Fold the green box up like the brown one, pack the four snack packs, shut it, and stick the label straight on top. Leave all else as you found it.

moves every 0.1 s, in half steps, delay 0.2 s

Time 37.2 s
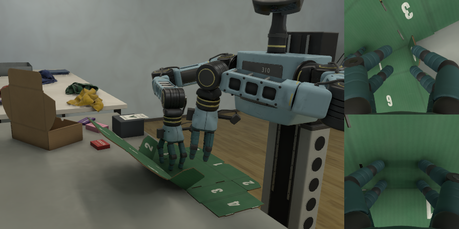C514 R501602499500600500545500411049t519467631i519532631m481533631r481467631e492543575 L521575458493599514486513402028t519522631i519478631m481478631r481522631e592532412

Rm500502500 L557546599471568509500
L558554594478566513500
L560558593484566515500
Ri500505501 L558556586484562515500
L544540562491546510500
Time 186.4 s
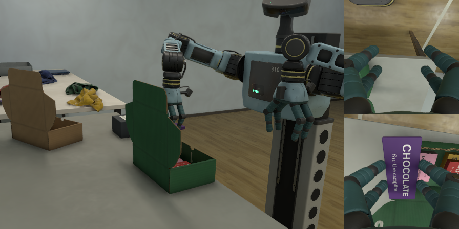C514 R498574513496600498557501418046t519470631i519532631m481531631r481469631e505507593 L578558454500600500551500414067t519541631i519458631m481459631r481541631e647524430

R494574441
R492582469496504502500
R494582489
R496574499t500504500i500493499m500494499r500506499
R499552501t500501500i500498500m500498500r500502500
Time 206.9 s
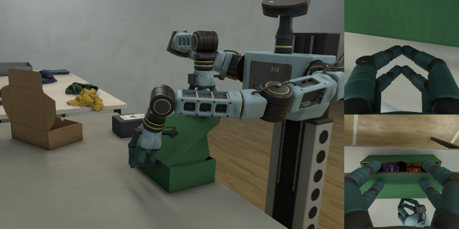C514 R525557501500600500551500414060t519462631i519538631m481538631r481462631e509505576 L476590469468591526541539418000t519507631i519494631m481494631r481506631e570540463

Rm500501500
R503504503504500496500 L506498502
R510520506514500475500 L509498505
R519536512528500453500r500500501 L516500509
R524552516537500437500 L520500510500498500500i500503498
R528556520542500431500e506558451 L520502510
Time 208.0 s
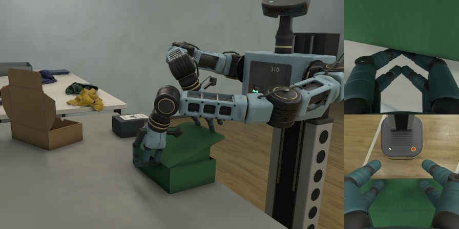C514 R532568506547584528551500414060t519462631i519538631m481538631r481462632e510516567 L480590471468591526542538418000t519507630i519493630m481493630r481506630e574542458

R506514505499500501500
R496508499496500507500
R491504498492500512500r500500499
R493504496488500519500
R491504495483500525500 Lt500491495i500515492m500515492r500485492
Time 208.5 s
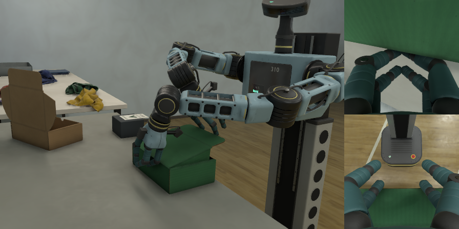C514 R535571507550581530551500414060t519462631i519538631m481538631r481462632e510516567 L480590471468591526542538418000t519507630i519493630m481493630r481506630e574542458

R487510494481500531500 Lt500483490i500526484m500526484r500474484
R484516491480502535500 Lt500479487i500531478m500531478r500469478
R478522489477502538500 Lr500470479
R474528485476502540500 Li500531479r500470479
R465532480473502543500r500501500
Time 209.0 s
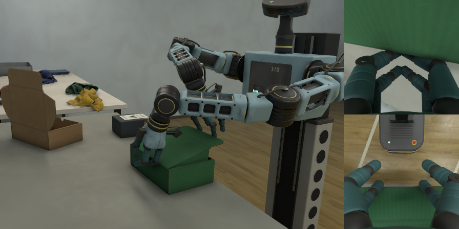C514 R534574507535591521552500415060t519462631i519538631m481537631r481461631e510512570 L479590470468591526542539418000t518505629i519495630m481495630r481505629e574542459

R469532481476502540500m500502501r500501500 Lm500531479
R479522487481502531500r500501500 Lt500479489i500531479r500469479
hold
Rm500501500
Rr500501500 Lt500479488
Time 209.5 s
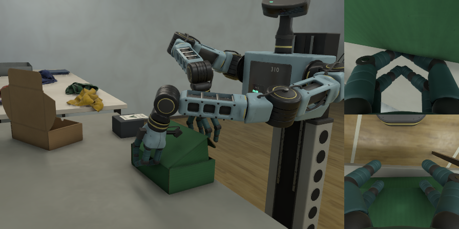C514 R528580503511599507551500414060t519462631i519538631m481538632r481462631e510507573 L479590471468591526542539418000t518505629i519495630m481495630r481505630e574542458

Li500532478
hold
R488506495496500507500
R471516485491498516500m500501499
R462522480487498523500
R465520480485498526500
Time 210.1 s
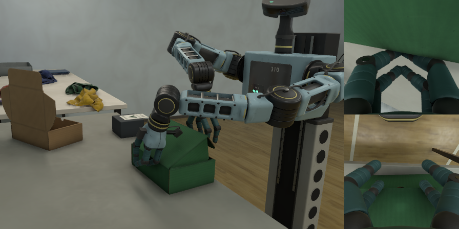C514 R527580503509600505551500414060t519462631i519538631m481538632r481462631e510506574 L479590471468591526542539418000t518504630i519495630m481495630r481504630e574542458

R474516485486500525500
R479514487486500522500
R484516491487500518500
R491520495491500513500
R496518499495500509500r500499501 L504488501495508503500
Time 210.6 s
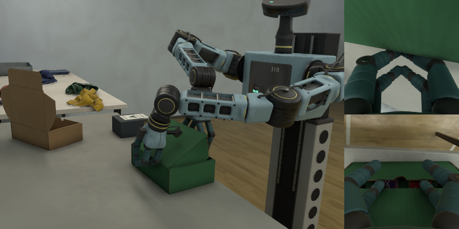C514 R521584499493600496552500415060t519462631i519538631m481539631r481463631e511505573 L480590471468591526542539418000t518504630i519495630m481495630r481504630e574542458

R500512500m500500501 L503468497489522506500
L507448493478546513500
R501502501 L515436489467570519500
L524434491459588522500
Rm500499500r500500499 L531436495457600521500
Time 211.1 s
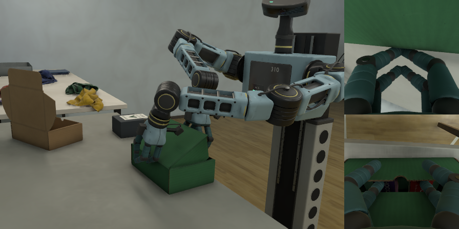C514 R519587498486599492552500415060t519462631i519538631m481539631r481462632e511505572 L480586470468591525532535412000t518504630i519495630m481495630r481504630e574540457

L537442506461606511500
L545450521466608496500
Rm500499500 L552460538469608481500
Rm500499500 L560468550471608469500t500483490i500528482m500527482r500474482
L562482557474598466500t500489494i500519489m500519489r500482489
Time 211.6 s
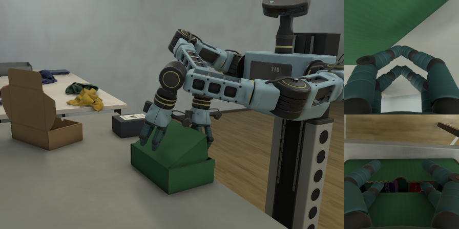C514 R519587498486599492552500415060t519462631i519538631m481539631r481462631e511505572 L486574470473594520466511407000t518504630i519495630m481495630r481504630e576534454

L562500560480582469500t500496497i500509495m500509495r500492495
L554520553486556477500t500501500i500502499m500502499r500499499
L545536543492532485500m500501499
R501498501m500498500 L533538526r500498499
R501494501 L521528516
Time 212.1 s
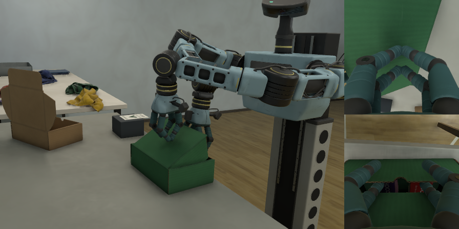C514 R519587498487599492552500415060t519462631i519538631m481538631r481462631e511505572 L498572480502599512418509443000t518506630i519494630m481494630r481506630e571529461

R503486503 L513522509t500498499i500499500
R507478504 Li500499500
R515468508r500500501 L506512505
R522460514t500501500i500499500m500498500r500501501 L506512505
R509448535503484497500t500512500i500488500m500488500r500512500e498472538 L506514505
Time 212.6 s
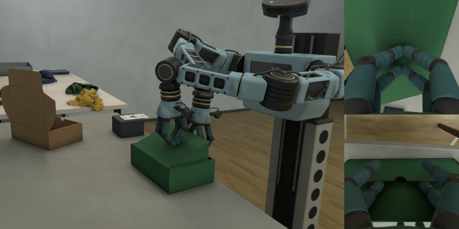C514 R520586499487599492552500415060t519462631i519538631m481537631r481462631e511504573 L502576483506599509415510449000t518509631i519497629m481494630r481507630e572532459

R480434559509460490500 L507518504t500498499
R453426584515436484500t500512500i500488500m500488500r500512500 L507522504i500499500
R440426601517422483500t500513500i500488500m500487500r500512500 L506524505i500499500
R446434615512412487500t500506500i500494500m500495500r500506500 L506524505t500493497i500506497m500509496r500490495
R461446628507406493500t500508498i500488497m500488497r500511497 L506522505t500485493i500519489m500521488r500478487
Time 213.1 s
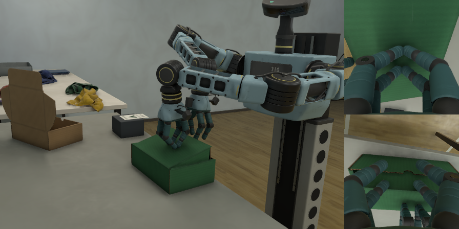C514 R519576506492599494566501424038t519473631i519528631m481527631r481473631e510500582 L503579483506599510415511449000t518509630i519496629m481494630r481507630e572533458

R476456639501404496500t500515494i500476491m500476491r500524491 L507520504t500478487i500529479m500531478r500469478
R483464646497402500500t500504499i500495499m500495499r500505499 L506520502t500479488i500529480m500530479
R488466647494402500500t500508498i500489497m500489496r500511497 L504516501501498501500r500470479
R489468645493402502500t500494503i500508504m500509504r500492504 L501512501t500501502i500498502m500500501r500500501
R492470645493402502500i500507503m500508503 Li500499502
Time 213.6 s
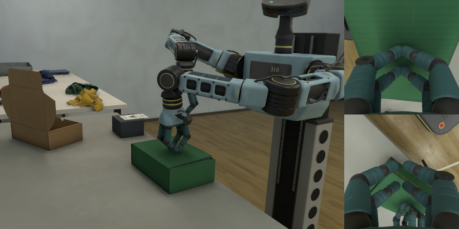C514 R511565531501600495597498478002t519490628i519508627m481507627r481492627e507504610 L503583484507599509415511449000t519506629i519496629m481495629r481505629e573535458

R490470644493402502500 Lt500500502i500500502m500500501r500499501
R493476617494420500500t500498501 Lt500500499i500503498m500504498r500496498
R496486574499450499500 L501506499t500491495i500517490m500518490r500482490
Lt500483490i500528481m500529481r500471481
Lt500481489i500530479m500531478r500469478
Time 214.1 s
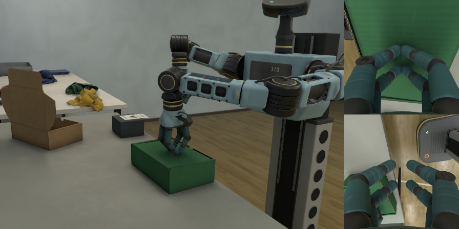C514 R509559560504599490591501542015t519484631i519515631m481515631r481485631e517516640 L503584484506599509415510449000t519506630i519493631m481493631r481507631e573535458

Lt500487493i500521487m500522486r500477486
Lt500494497i500512493m500513492r500487492
R504498490499500504500t500497500i500503500m500503500r500497500 L504494498t500501500i500502499m500503498r500497498
R504496456491500519500e489478479 L508462497t500503501i500500499m500501499r500499499
R506496415484502534500r500497500e478462459 L519428493m500501499r500499499
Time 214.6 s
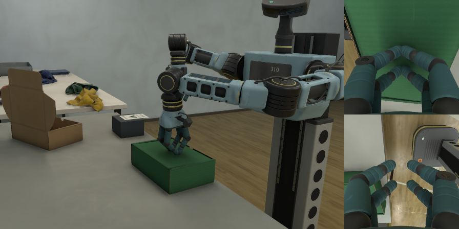C514 R508558564506599491586500551016t519484631i519516631m481516631r481484631e519517643 L503584484506599510415510449000t519505629i519495630m481495630r481505630e573536458

R507494386479502545500 L554418481500500503500t500504501i500497500m500497500r500502500
R511494373476502551500 L592428469500500506500t500508501i500491501m500491500r500508500
R512492369475502553500 L621446457500500506500t500510501i500488502m500488501r500512501e596492403
R512492366472502553500 L635458453500500506500r500510501e612484404
R510494368472502553500 L640466453500500506500i500495501m500495501
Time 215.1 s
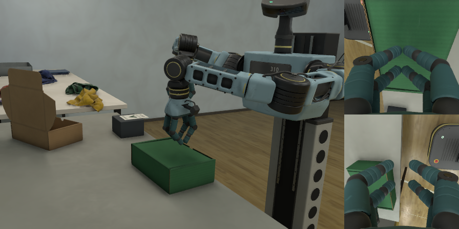C514 R508558549485597482584522549022t519481631i519519631m481519631r481481631e515511634 L509573482505599510415509448004t519511630i519491630m481491630r481509630e578532451

R510496368472502553500 L642468454t499500500r500502500
R510496368472502553500e487456355 L643470453500500503500t500499500
R510496368472502553500e498462346 L642468452500500503500i500501500m500501500r500499500
R509496366472502553500e507472341 L642470452499502504500t500499500
R511496376475500550500e516488349 L642470454500502506500
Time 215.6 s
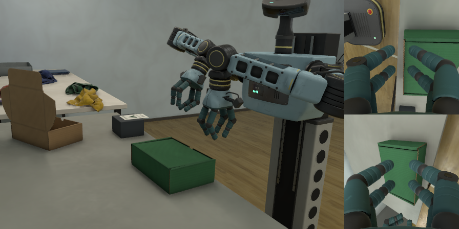C514 R508557522451581468570558541022t519481631i519519631m481519631r481481631e509500610 L536566472499600509414504448019t518518631i519482631m481482631r481518631e602530433

R509496412480500535500e516496394 L642470454m500501500r500499500
L631472458500500503500t500499500i500501500m500501500r500499500
L593478473
L550488488500500500500
hold
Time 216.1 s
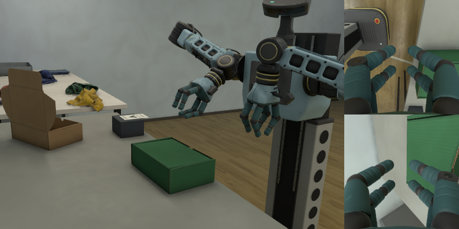C514 R509556500430559459551581530022t519481631i519519631m481519631r481481631e511497585 L564560462495599509414500449017t519517631i519483631m481483631r481517631e633528428

hold
hold
hold
hold
hold
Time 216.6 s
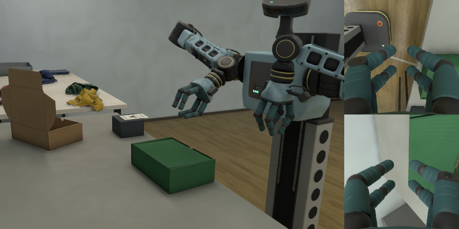C514 R509556500430558458550582529022t519481631i519519631m481519631r481481631e511497584 L570558460495599509414500449016t519516631i519484631m481484631r481516631e640528428

R499498504 L499498504
hold
R499498504
L500498503
hold
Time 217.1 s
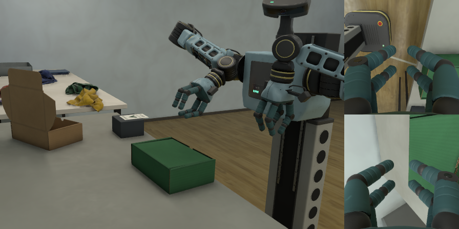C514 R509556500430558458550582529022t519481631i519519631m481519631r481481631e511497584 L570558460495599509414500449016t519516631i519484631m481484631r481516631e640528428

hold
B500499500
B498495499
B494487499
B490477498
R501498511499500501500 B486467497
R499498510 B482459496
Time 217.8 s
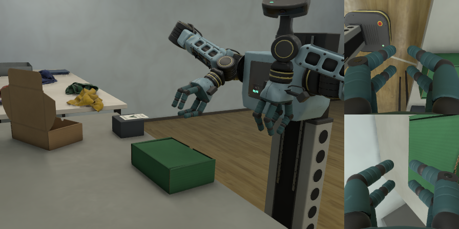C514 R508556502430558458550582529022t519481631i519519631m481519631r481481631e511497587 L569559462495599510414500449016t519516631i519484631m481484631r481516631e639528431

B479453495
B477447495
B475442494
B473438494
B472436494
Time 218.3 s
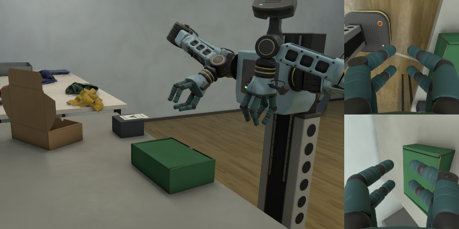C514 R505556528429557459550582528022t519481631i519519631m481519631r481481631e508497613 L565558487495599509413500450016t519516631i519484631m481484631r481516631e634528454

B472435494
B472436494
B473438494
B474441494
B476446494
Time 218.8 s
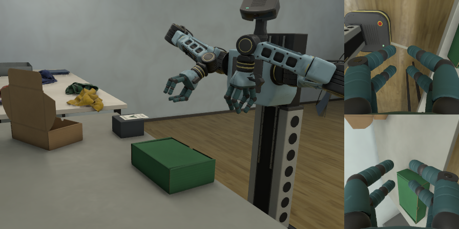C514 R500556567428557461550582527022t519481631i519519631m481519631r481481631e506497651 L559558525495599509412500452016t519516631i519484631m481484631r481516631e628528490

B479452495
B483459496
B486467497
B489475498
B493484498
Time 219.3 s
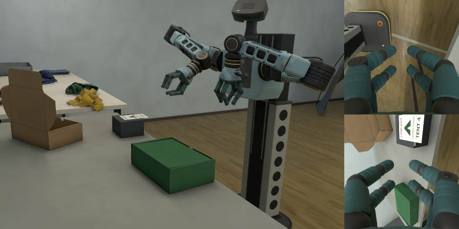C514 R497556599427557462551582526022t519481631i519519631m481519631r481481631e504497683 L555558556495599509411500454016t519516631i519484631m481484631r481516631e623528519

hold
hold
hold
hold
R503498505500500500500
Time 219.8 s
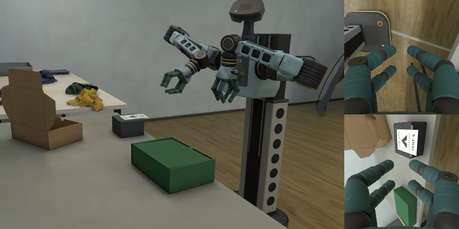C514 R496556608427557463551582526022t519481631i519519631m481519631r481481631e504497692 L554558564495599509411500455016t519516631i519484631m481484631r481516631e622528527

hold
hold
hold
hold
hold
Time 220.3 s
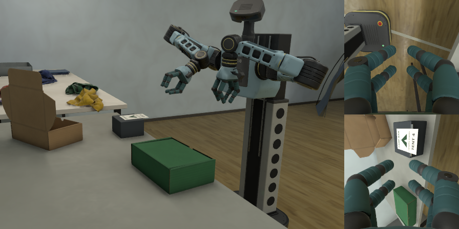C514 R496556607427557463551582526022t519481631i519519631m481519631r481481631e504497691 L554558564495599509411500455016t519516631i519484631m481484631r481516631e622528527

hold
R485532502495500509500
R469568499490500518500
R456596498487498523500
R452606497485498526500e482562460
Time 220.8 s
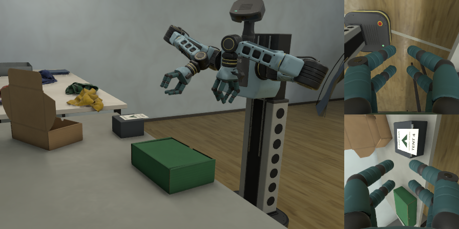C514 R495558607426555462549583525022t519481631i519519631m481519631r481481631e503497691 L554558564495599510411500455016t519516631i519484631m481484631r481516631e622528527

R452608497486498528500e484570454
R454604497486498528500e489572453
R469576499490498520500
hold
hold
